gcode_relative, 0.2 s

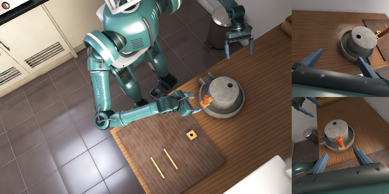R 486 -63 209, 22 68 -70, 95 -31 0, 80. L 475 310 176, 58 -41 -70, -57 -82 0, 110. Base. Camera 712 -449 1274, -35 21 -91, 70 70 -11

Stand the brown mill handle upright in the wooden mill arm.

T1 G91 G1 X-3.1 Y-10.0 Z6.7
